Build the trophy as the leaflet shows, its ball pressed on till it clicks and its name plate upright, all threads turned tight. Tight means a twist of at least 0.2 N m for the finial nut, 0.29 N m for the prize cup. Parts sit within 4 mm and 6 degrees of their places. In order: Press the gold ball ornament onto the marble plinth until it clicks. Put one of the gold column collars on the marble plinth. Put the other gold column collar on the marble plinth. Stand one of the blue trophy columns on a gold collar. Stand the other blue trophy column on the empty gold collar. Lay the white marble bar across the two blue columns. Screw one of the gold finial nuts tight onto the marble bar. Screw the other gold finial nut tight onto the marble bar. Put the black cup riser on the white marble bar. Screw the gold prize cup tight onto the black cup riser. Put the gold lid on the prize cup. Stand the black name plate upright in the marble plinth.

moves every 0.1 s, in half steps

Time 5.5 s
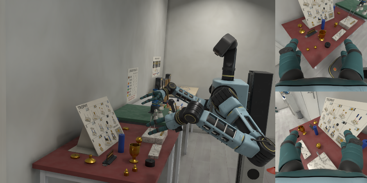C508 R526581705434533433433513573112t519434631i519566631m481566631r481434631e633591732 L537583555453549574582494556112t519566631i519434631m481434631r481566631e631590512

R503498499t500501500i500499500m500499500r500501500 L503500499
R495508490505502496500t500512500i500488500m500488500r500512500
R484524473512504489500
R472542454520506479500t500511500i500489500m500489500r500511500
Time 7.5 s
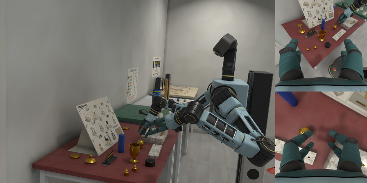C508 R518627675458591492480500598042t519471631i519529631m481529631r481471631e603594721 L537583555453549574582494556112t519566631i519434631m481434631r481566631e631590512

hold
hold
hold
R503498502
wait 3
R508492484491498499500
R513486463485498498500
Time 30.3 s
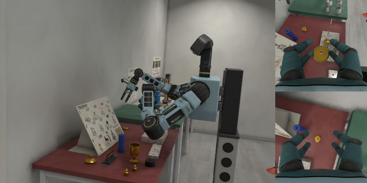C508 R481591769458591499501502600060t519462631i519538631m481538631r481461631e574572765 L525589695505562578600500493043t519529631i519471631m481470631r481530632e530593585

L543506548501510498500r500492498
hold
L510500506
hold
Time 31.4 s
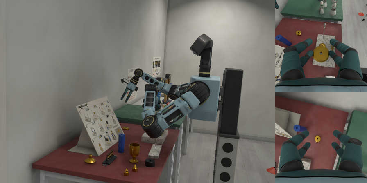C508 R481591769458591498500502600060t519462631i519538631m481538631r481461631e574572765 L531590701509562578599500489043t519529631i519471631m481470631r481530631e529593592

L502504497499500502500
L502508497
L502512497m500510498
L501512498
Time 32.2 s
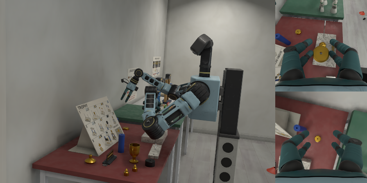C508 R481591769458591498500502600060t519462631i519538631m481538631r481461631e574572765 L531593701508562578599500489043t519529631i519471631m481470631r481530631e530594590

L502514497r500490499
L501518498
L501526498
L501538498
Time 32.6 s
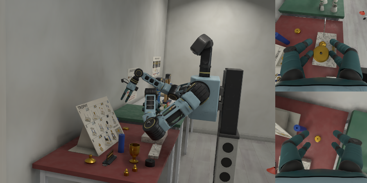C508 R481591769458591498500502600060t519462631i519538631m481538631r481461631e574572765 L531597701509562578599500489043t519529631i519471631m481470631r481530631e532596589

L502556497
L502574497r500490498
L502590497503500499500
L500602496
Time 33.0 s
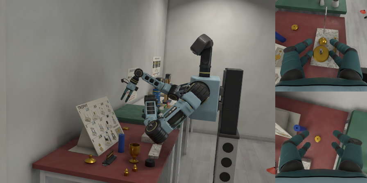C508 R481591769458591498500502600060t519462631i519538631m481538631r481461631e574572765 L531608701509562578599500489043t519529631i519471631m481470631r481530631e535599586

L500606496504500500500m500511498e540530478
L502602497504500500500e539528482
L502584497r500489498
L502562497
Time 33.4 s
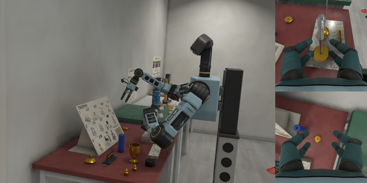C508 R481591769458591498500502600060t519462631i519538631m481538631r481461631e574572765 L531626701509560580599500489043t519529631i519471631m481470631r481530631e542604583

L502536497m500512498
L502518497
Lm500512497r500489497
hold
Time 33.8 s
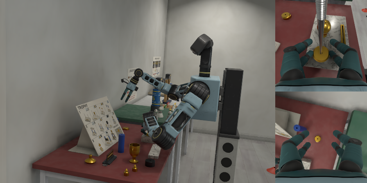C508 R481591769458591498500502600060t519462631i519538631m481538631r481461631e574572765 L531631701509560580599500489043t519529631i519471631m481470631r481530631e543604583

hold
Lt500506500i500494500m500496500r500504500
Lt500509500i500491500m500487500r500513500
Lm500484500r500517500
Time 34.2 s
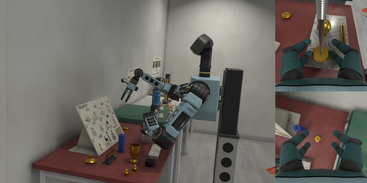C508 R481591769458591498500502600060t519462631i519538631m481538631r481461631e574572765 L531631701509560580599500489054t519536631i519465631m481464631r481535631e543604583

L501500498r500517500
Lm500498500r500515499
Lm500505500r500507499
Lm500507500r500498500
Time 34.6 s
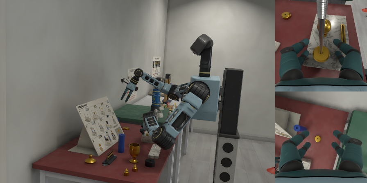C508 R481591769458591498500502600060t519462631i519538631m481538631r481461631e574572765 L531631701509560580599500489060t519538631i519462631m481458631r481549630e543604583

Lm500509500r500493501
Lm500512500
Lm500513499r500496500
Lm500512499
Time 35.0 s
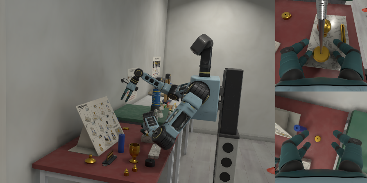C508 R481591769458591498500502600060t519462631i519538631m481538631r481461631e574572765 L531631701509560580599500489060t519538631i519462631m481468631r481543631e543604583

Lm500507499
Lm500499500r500498500
L502498497m500496500r500499500
L500490486m500499500
L498480473m500501500r500501500
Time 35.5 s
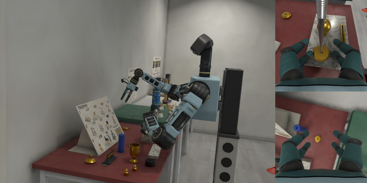C508 R481591769458591498500502600060t519462631i519538631m481538631r481461631e574572765 L530630700509560579599500489060t519538631i519462631m481468631r481542631e543604582

L495466455498498499500m500494500r500499500
L493454439493492496500r500496500
L483444421481476488500
L473436408468462483500
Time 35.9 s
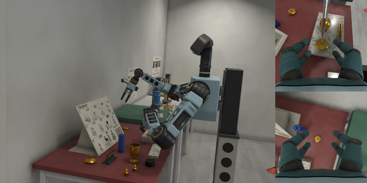C508 R481591769458591498500502600060t519462631i519538631m481538631r481461631e574572765 L528622689505565576600496497060t519538631i519462631m481463631r481540631e542601574

L459436399463452484500
L448438397462450486500
L441444398466452491500e479462470
L436446399469454493500
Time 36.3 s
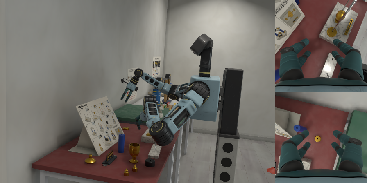C508 R481591769458591498500502600060t519462631i519538631m481538631r481461631e574572765 L520612671491579560596490527060t519538631i519462631m481462631r481539631e539594567

L433450399473454495500
L433452399476454497500
L430452400478454498500
L428454399479454499500
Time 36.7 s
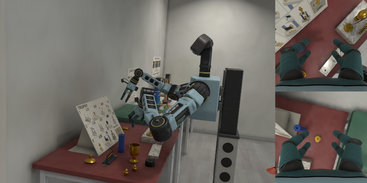C508 R481591768458591498500502600060t519462631i519538631m481538631r481461631e574572765 L507604653479587545585493553060t519538631i519462631m481462631r481539631e537587561

L427454401485452498500
L427454401490452494500
L432452401497456489500
L437454404503460488500e513470463
